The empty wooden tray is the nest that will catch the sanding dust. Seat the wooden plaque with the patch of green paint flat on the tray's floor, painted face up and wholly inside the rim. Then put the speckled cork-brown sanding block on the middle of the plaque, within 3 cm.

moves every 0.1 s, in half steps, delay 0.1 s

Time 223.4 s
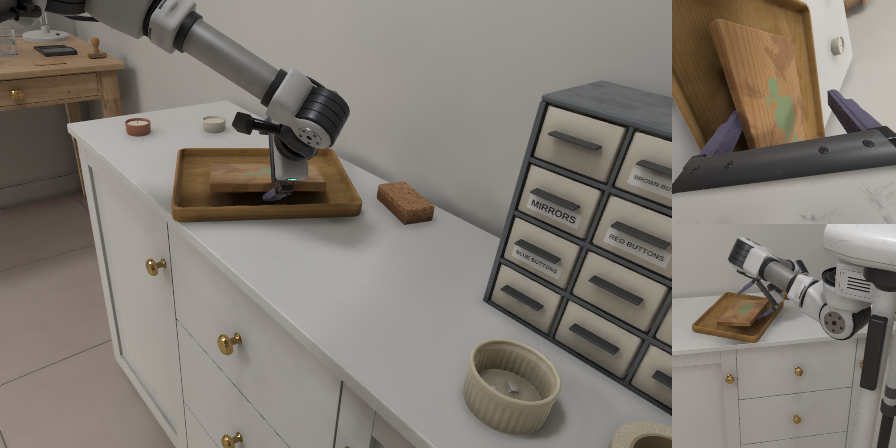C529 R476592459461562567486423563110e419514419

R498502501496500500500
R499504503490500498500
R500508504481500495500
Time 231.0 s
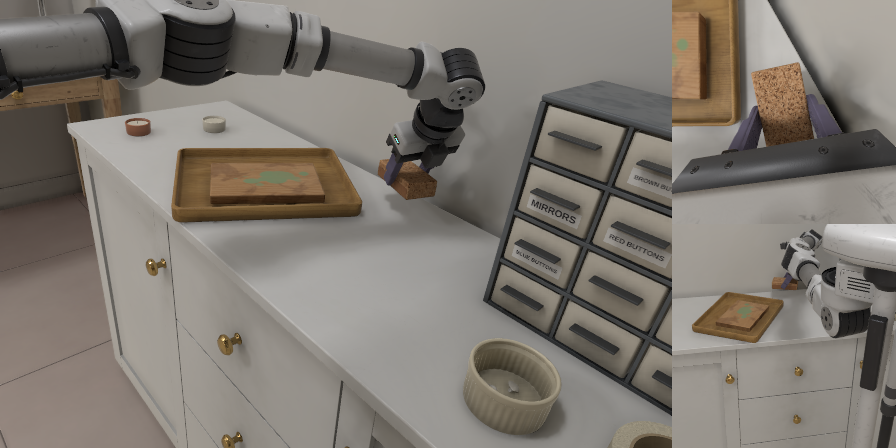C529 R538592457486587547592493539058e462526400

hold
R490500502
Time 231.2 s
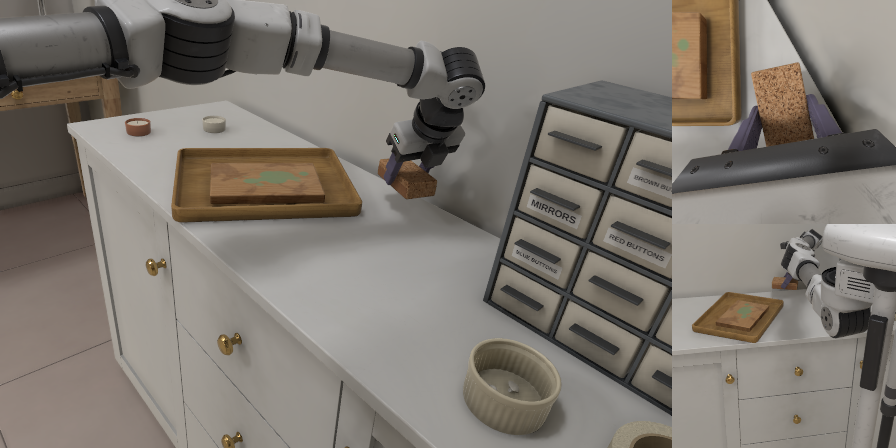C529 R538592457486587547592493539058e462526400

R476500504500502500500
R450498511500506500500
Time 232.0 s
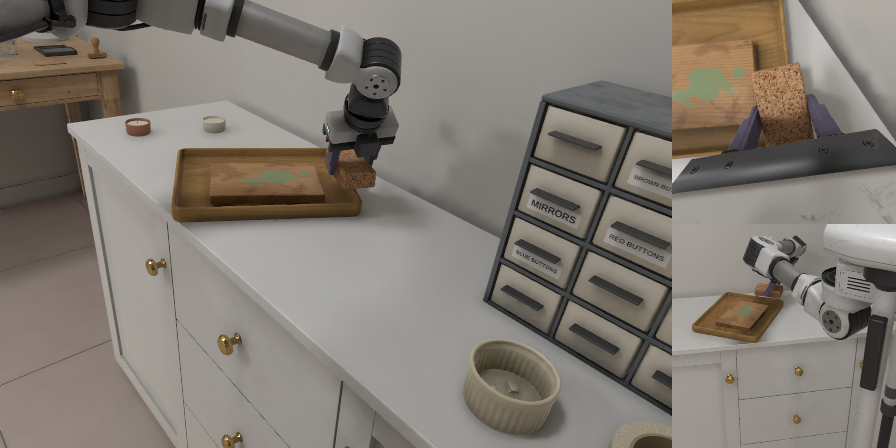C529 R510591462492587548595493530058e432516416

R394498518501510502500
R396498517500510500500
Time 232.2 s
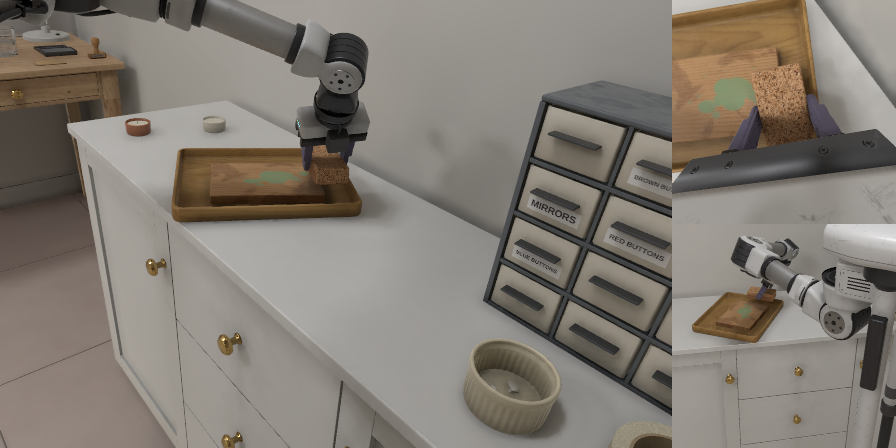C529 R499591463493587548596493526058e421513419

R400498516500510500500
R416502513499508503500
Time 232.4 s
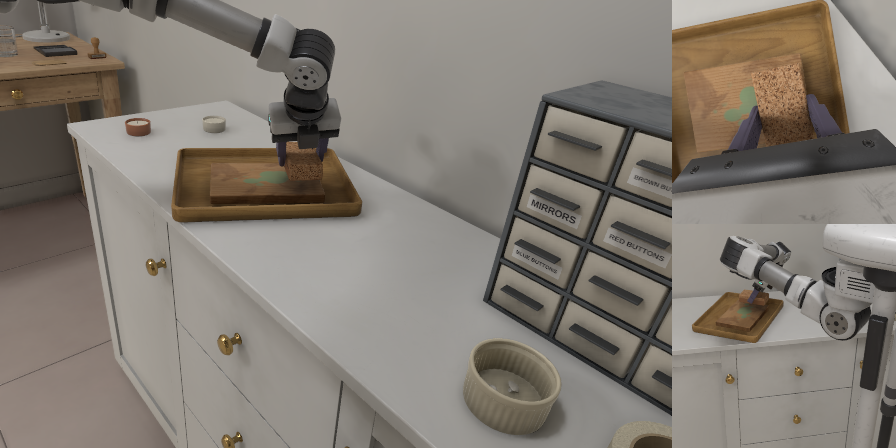C529 R489591465495587549597492523058e410510420

R437508510499506503500
R462516508
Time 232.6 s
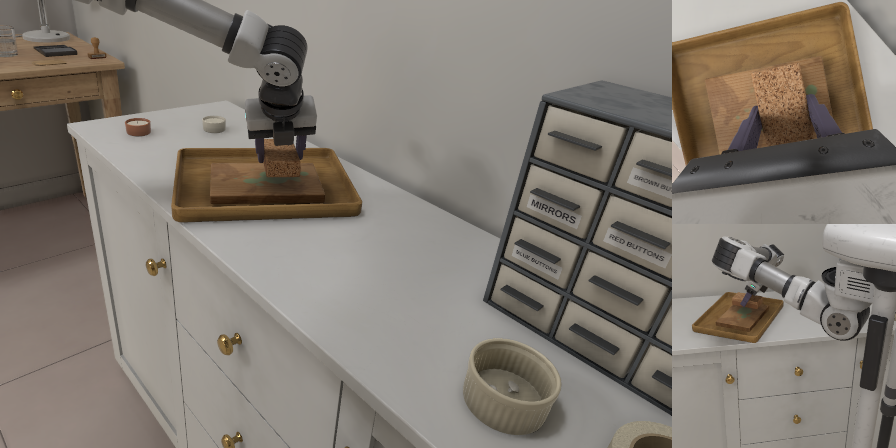C529 R480591466496587549598493520058e401508420

R478520505500502500500
R490522502
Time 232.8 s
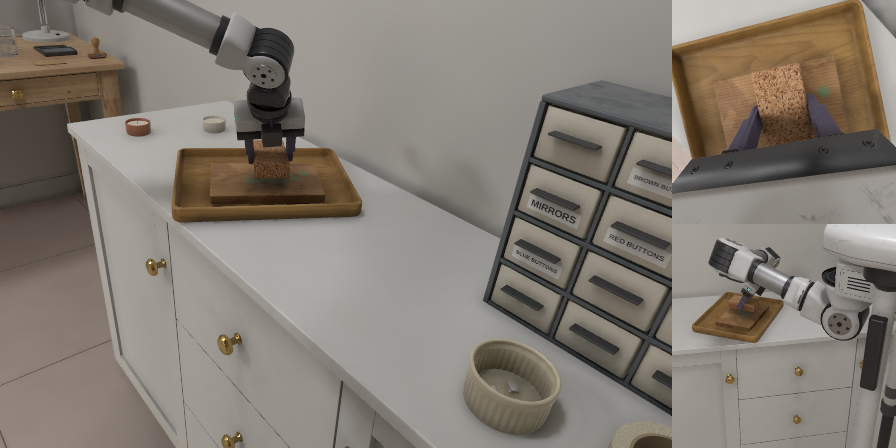C529 R477593467497587549598493519058e397508420

R494524501
R498522501
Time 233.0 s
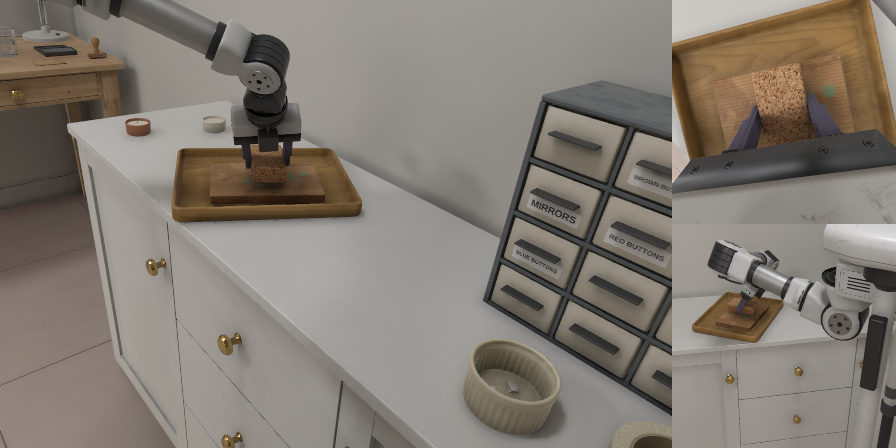C529 R476595467497587549598493519058e396509420

R500518500500500500524
R500510500
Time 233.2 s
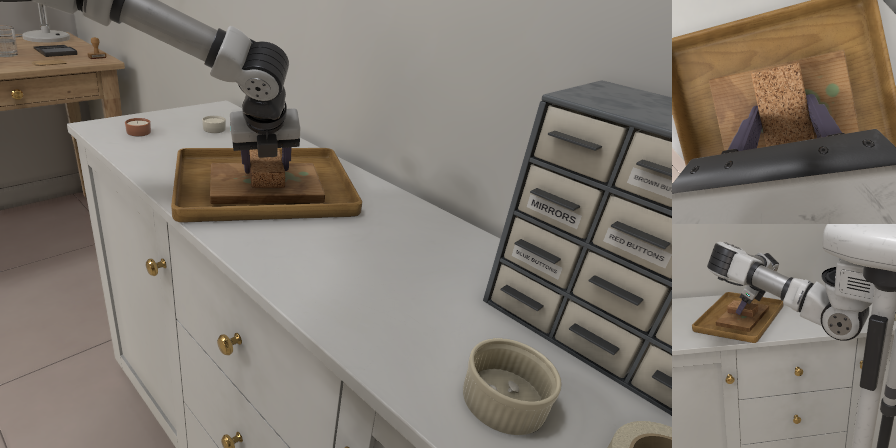C529 R476597467497587549598493519058e396510420

hold
hold
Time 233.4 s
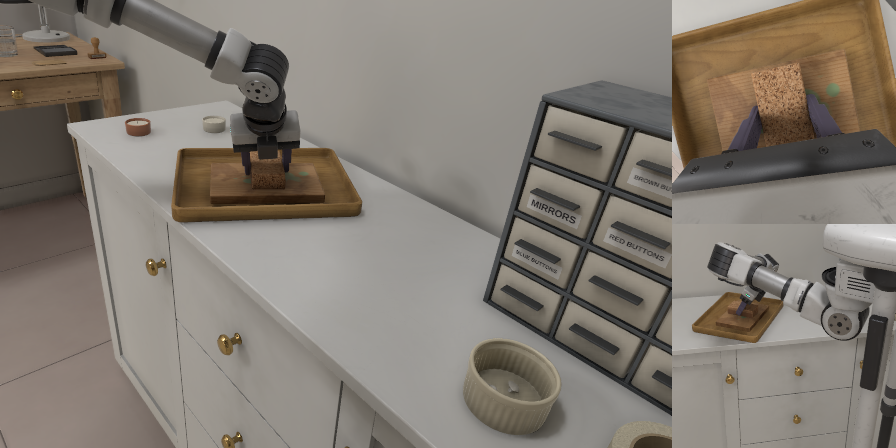C529 R476598467497587549598493519058e396511420

hold
hold
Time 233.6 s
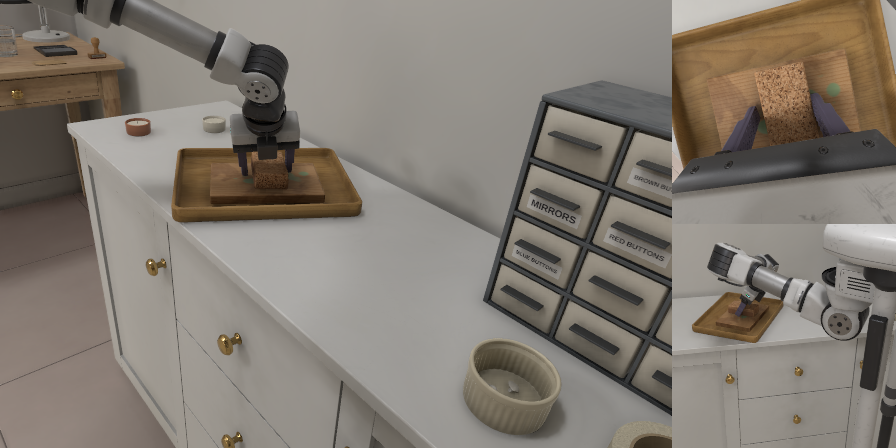C529 R476598467497587548598493519082e396511420

hold
hold
R500502500
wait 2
R499492494
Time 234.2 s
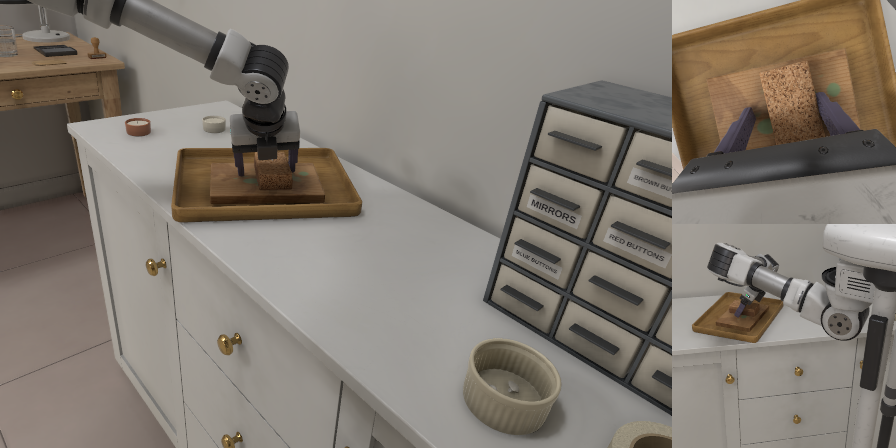C529 R476598467497587549598493519082e396511420

R501478487
R502452475
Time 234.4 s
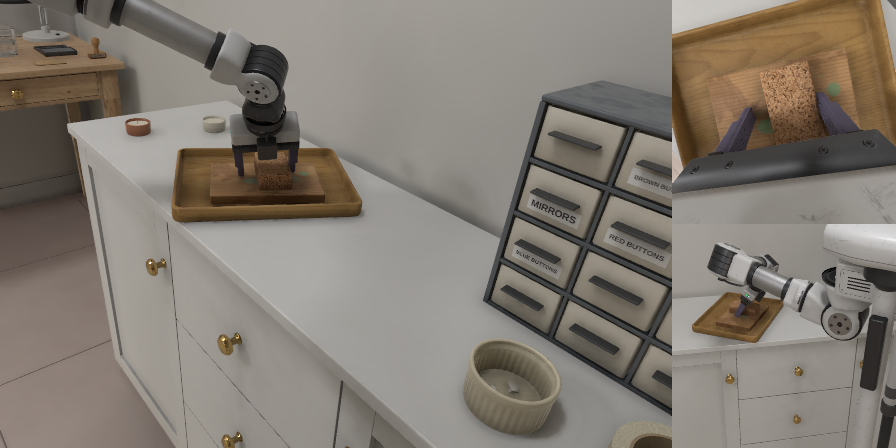C529 R476598466497587548598493519082e396511420

R503430462
R504422455e484464488
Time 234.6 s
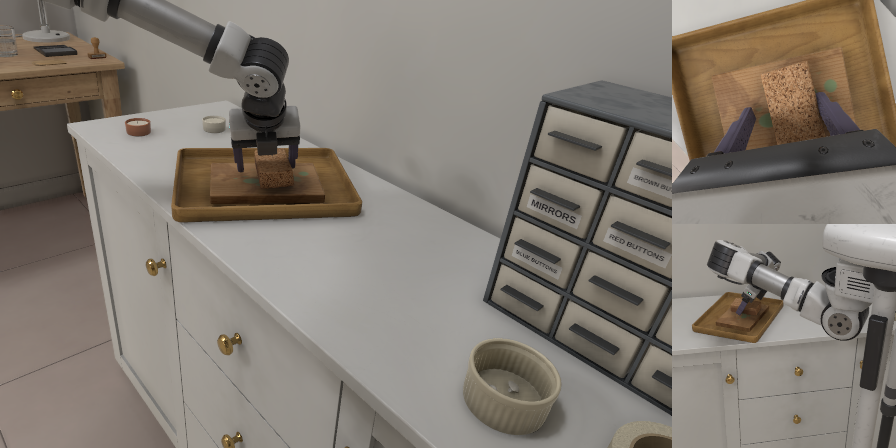C529 R476592463497587549598493519082e395505419

R502426455e477484493
R501444469e483496497
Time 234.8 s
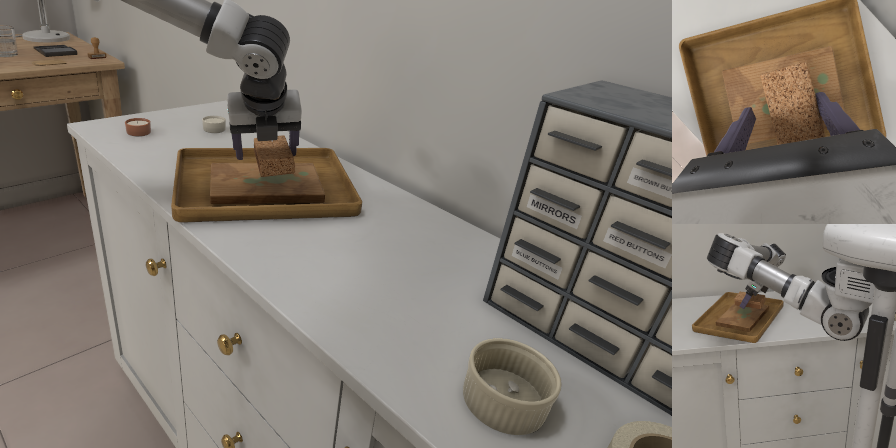C529 R476585460497587549598493518082e394503418

R502464479
R500484491
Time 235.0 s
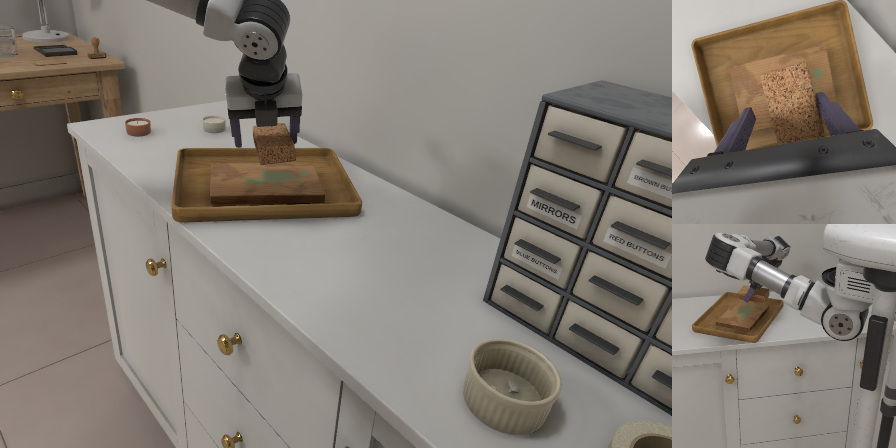C529 R476579456497587549598493518082e392503418

hold
R500500500
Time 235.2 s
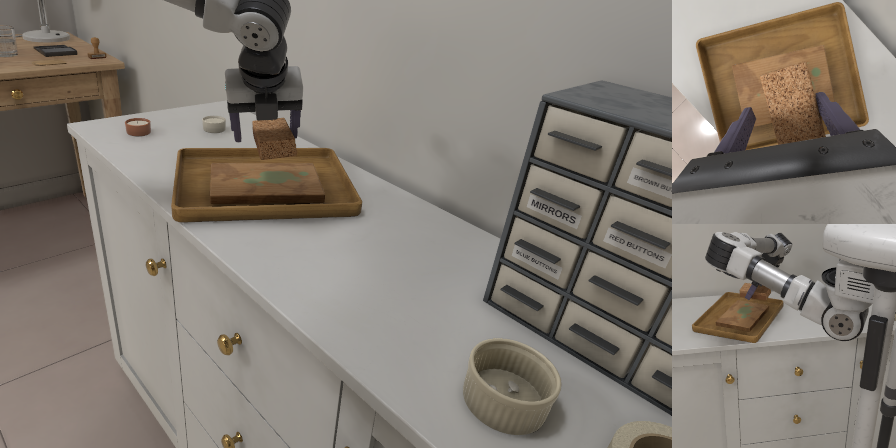C529 R476577455497587549598493519082e391502417

hold
hold
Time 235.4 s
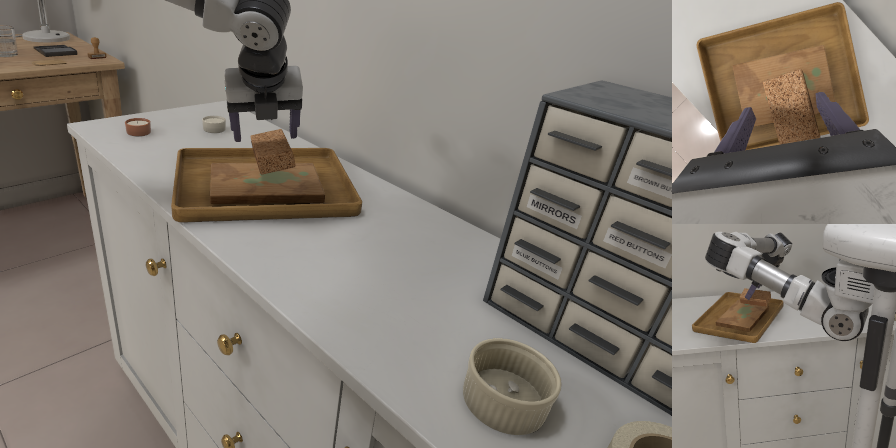C529 R477577455497587549598493519082e391502417

hold
hold
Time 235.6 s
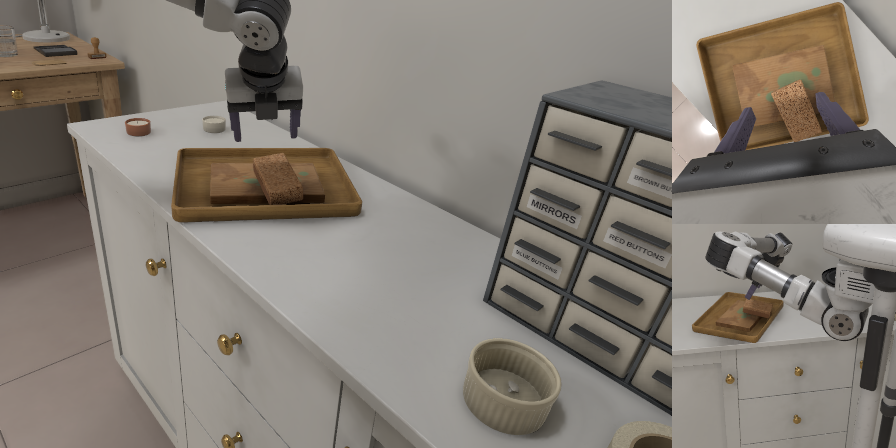C529 R477576455497587549598493519082e391502417

hold
R502500499
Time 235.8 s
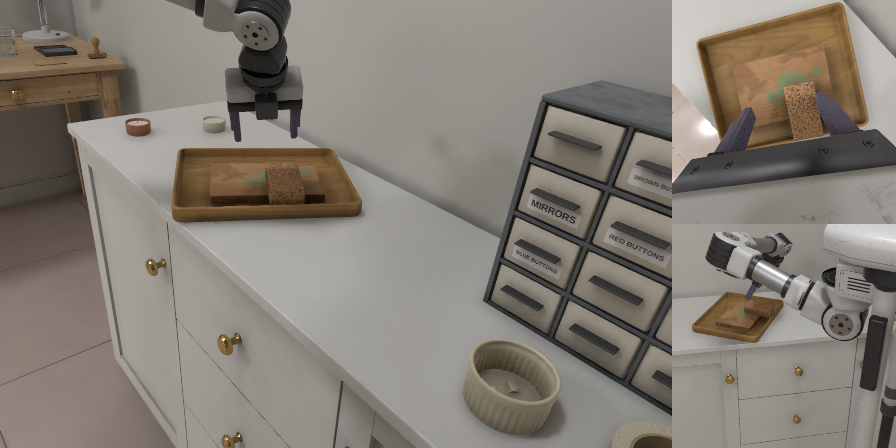C529 R477576455497587549598493519082e391502417

hold
hold
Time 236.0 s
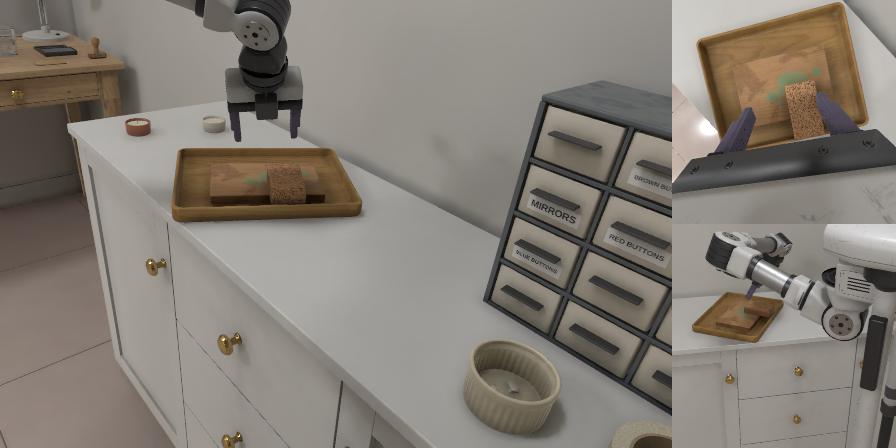C529 R477576455497587549598493519082e392502417

hold
R507510497498500501505
R516520491497500503500
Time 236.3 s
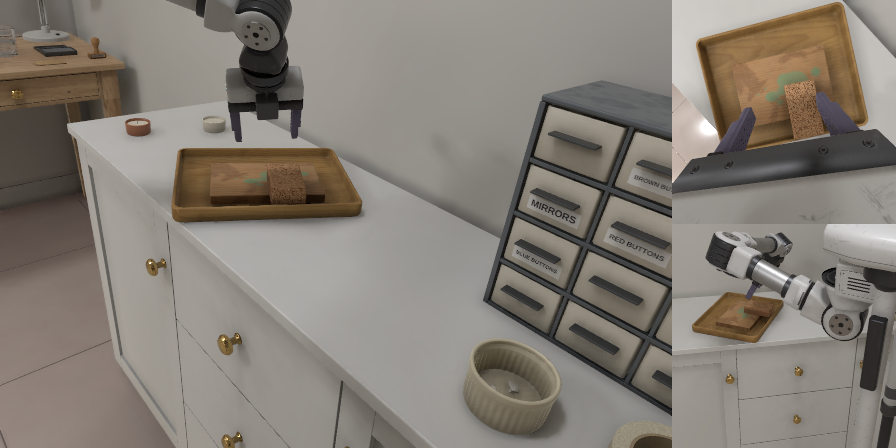C529 R477577455497587549598493519082e392502417

R530538484495502504500
R542550481494502507500
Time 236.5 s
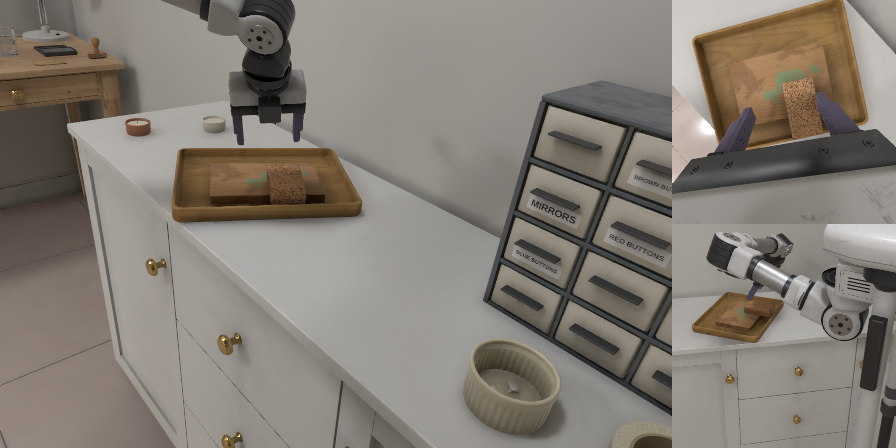C529 R479579453496588547598495519083e396504418

R542558486492502508500
R533558494493502505500
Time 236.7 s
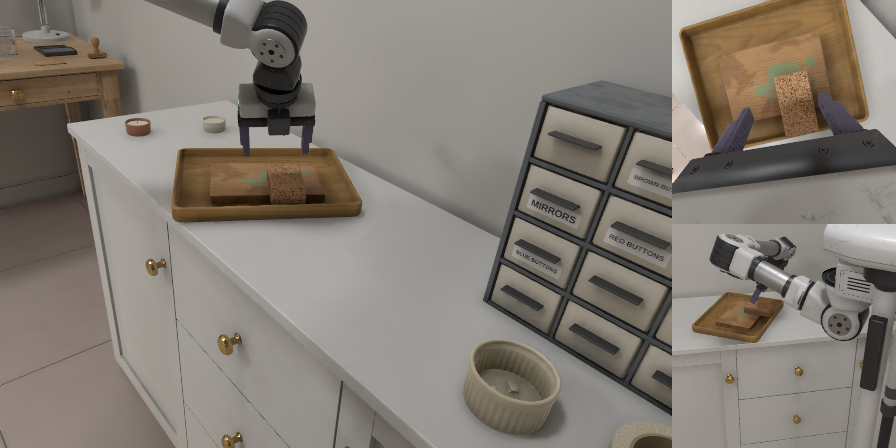C529 R482583452494589546598497518087e399506419

R514556507
R502552519
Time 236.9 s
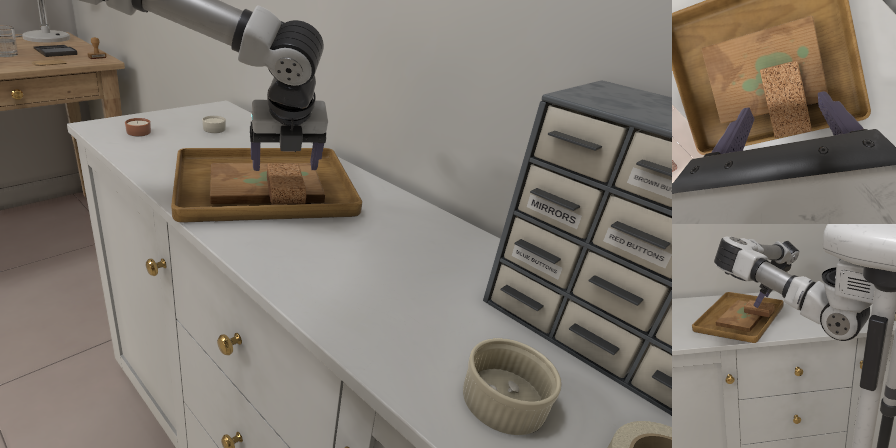C529 R486590451492590544598500517087e404510420

R496542521500500500500
R497530517
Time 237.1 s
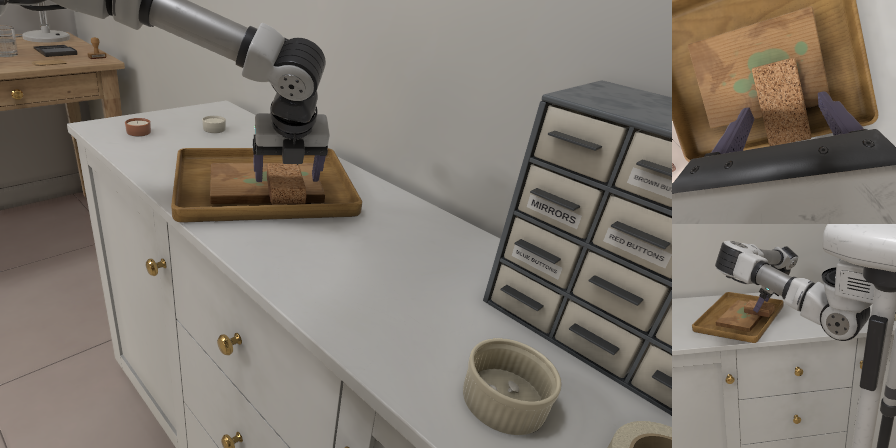C529 R486595453493590543599500517087e405513421

R499516507
hold
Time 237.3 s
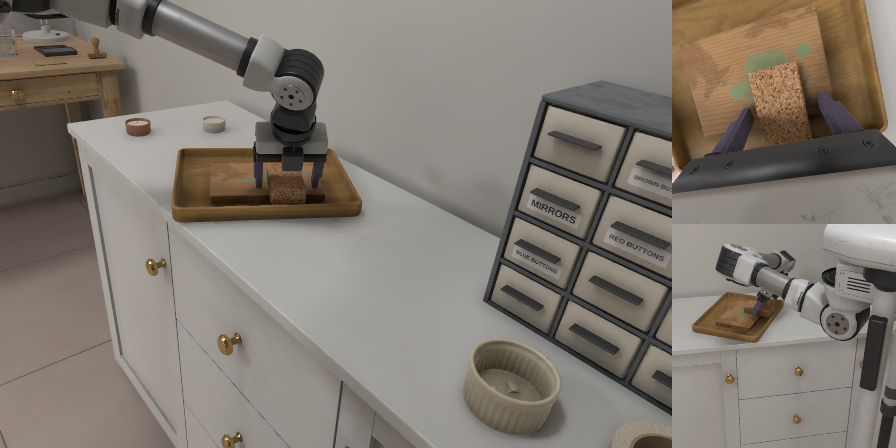C529 R486599455492590543599500517087e406515421

hold
R500500500500500500460
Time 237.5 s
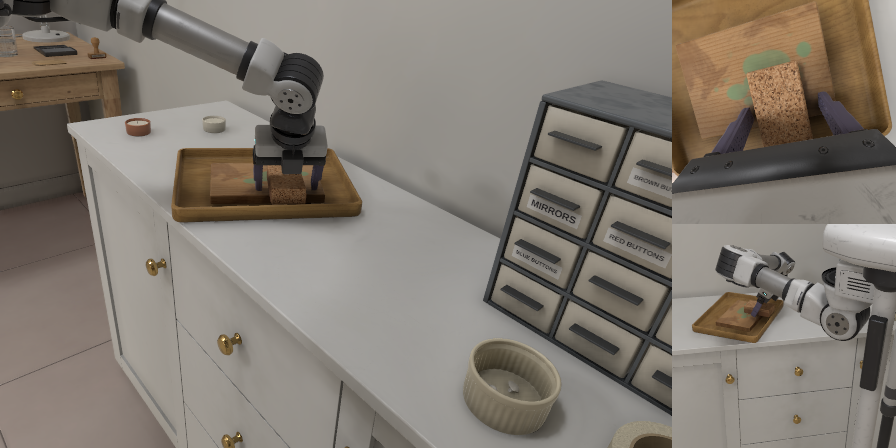C529 R486599455493590543599500517087e406516421

R500500500500500500460
R500500500500500500460
hold
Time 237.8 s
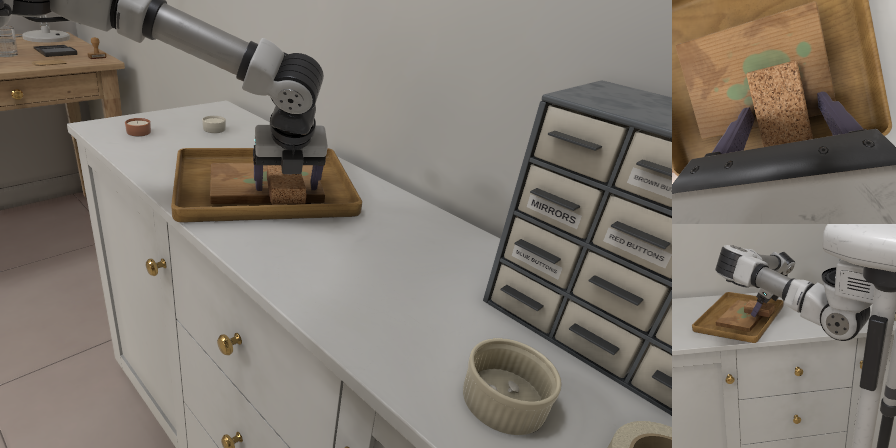C529 R486600455492590543599500517078e406516421

R500500500500500500460
R500500500500500500460
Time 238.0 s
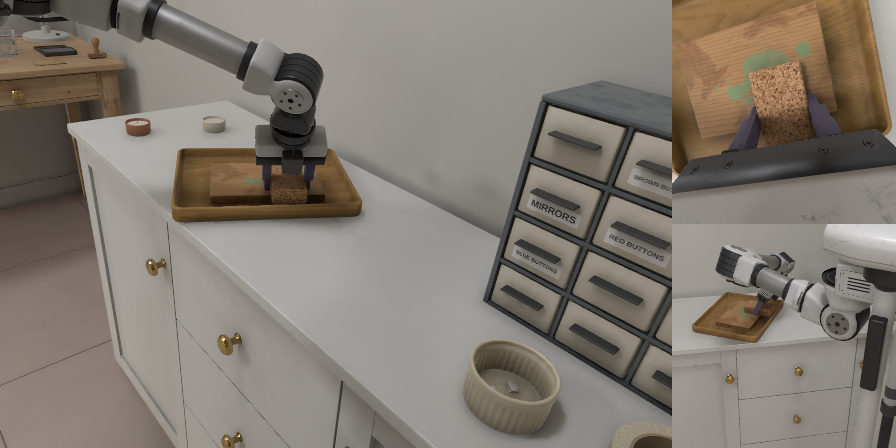C529 R486599455493590543599500517057e406516421

R500498500500500500490
R500492500500500500490
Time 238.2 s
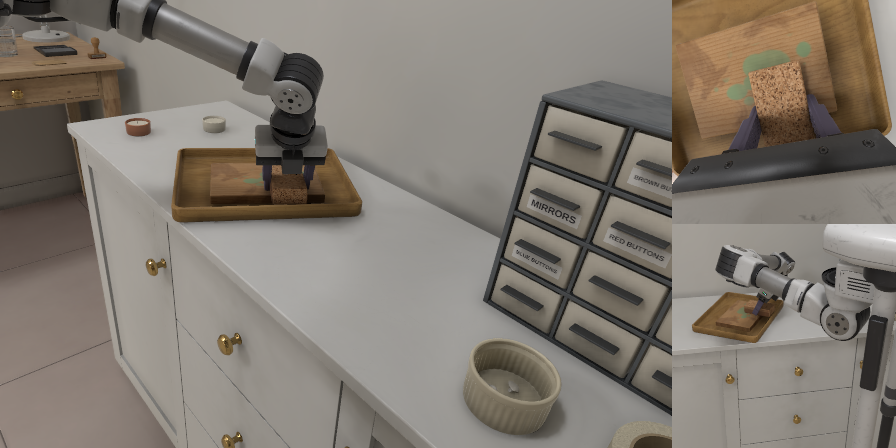C529 R486599455493590543599500517057e406516421

R500486500500500500490
R500474500
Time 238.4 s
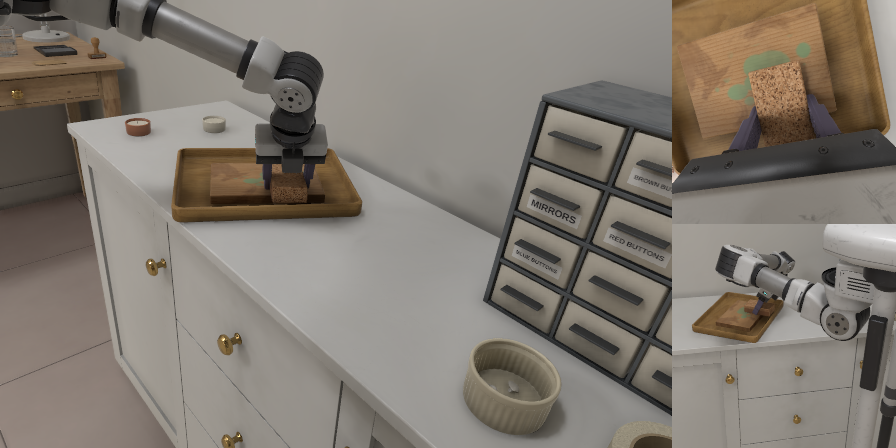C529 R486598455493590543599500517057e406515421

R500468500
R500470500
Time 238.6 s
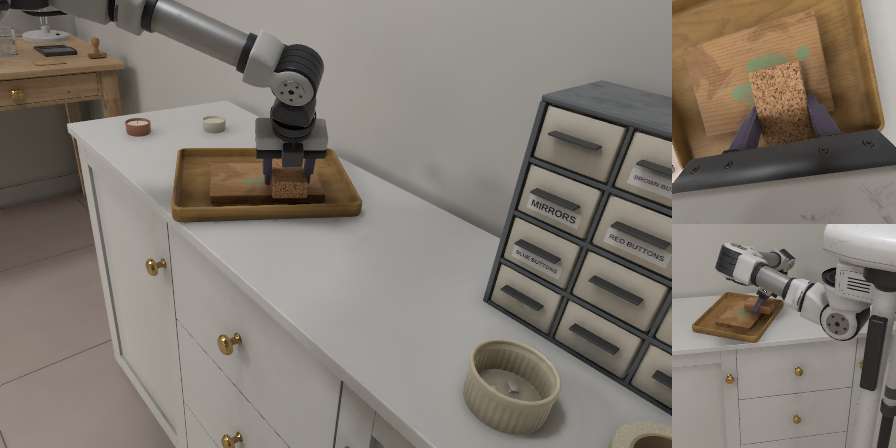C529 R486596455493590543599500517057e405514421

R499478498
hold
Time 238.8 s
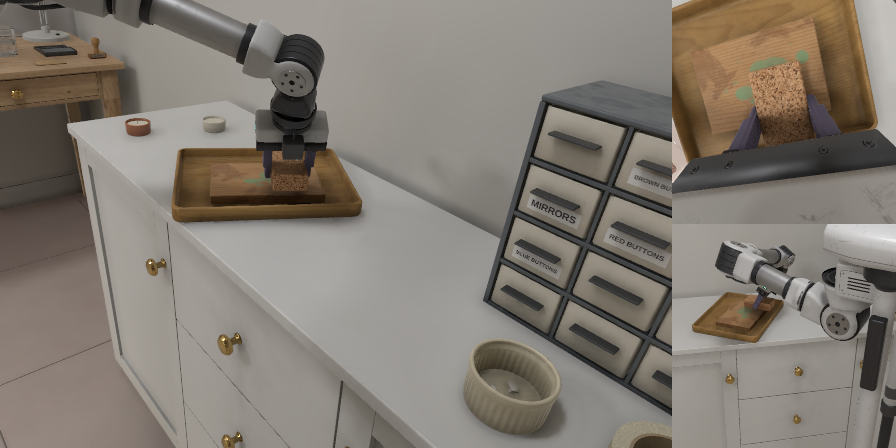C529 R486593455493590543599500517057e405512421

hold
hold
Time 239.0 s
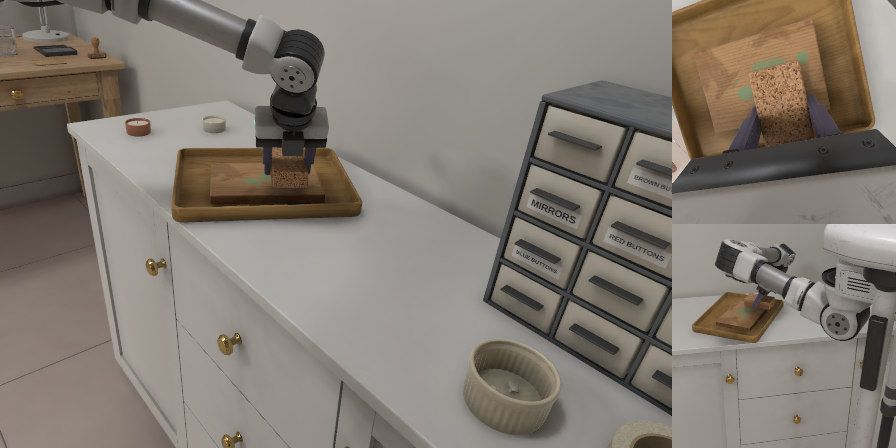C529 R486592455493590543599500517057e405511420

R491500510
R481500521
R467502539
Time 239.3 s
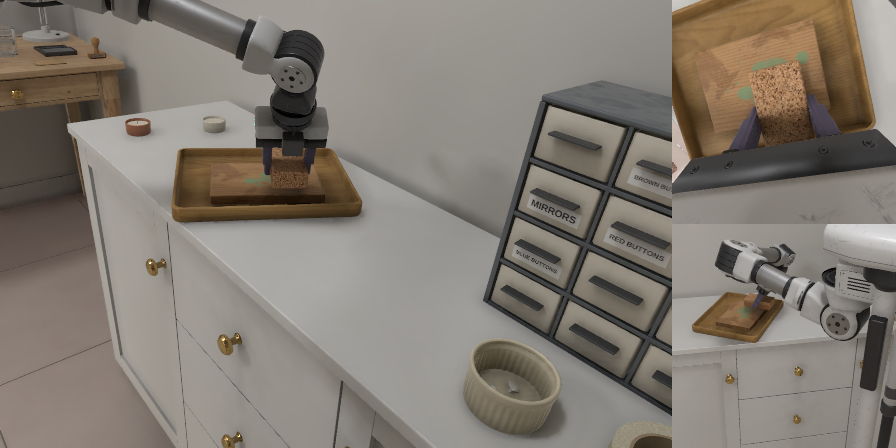C529 R485592456492590543599500517057e403511420

R458506549
R461512546
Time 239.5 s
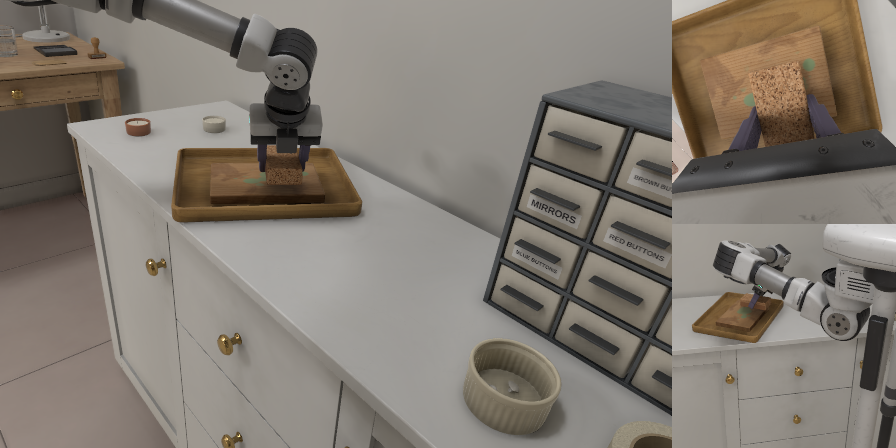C529 R481592460492590543599500517057e400512421

R471516534
R485520520
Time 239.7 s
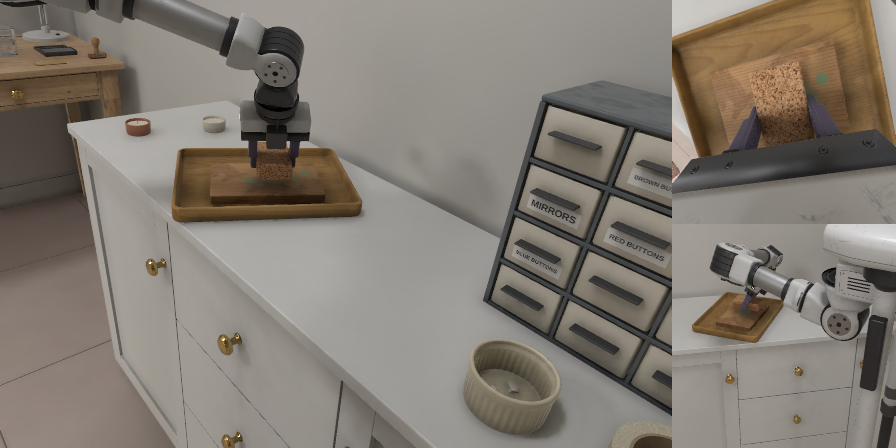C529 R478593464493590543599500517057e398512421

R491522510
R497524503
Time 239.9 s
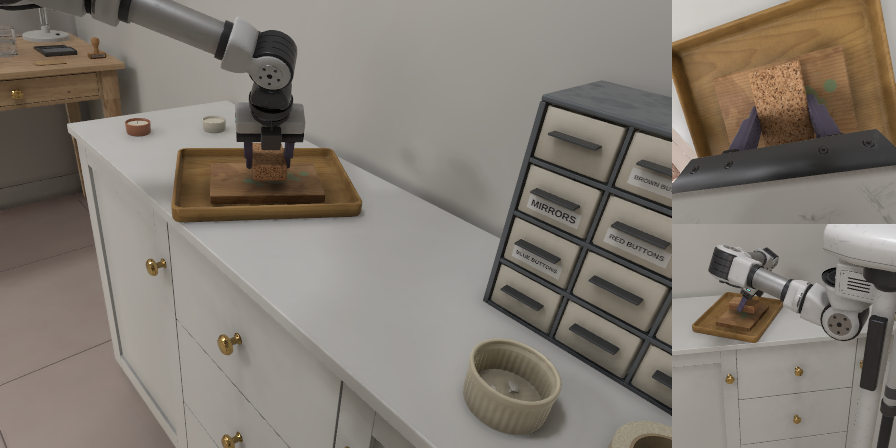C529 R476595466493590543599500517057e397513421

R498520501500500500525
R500512500
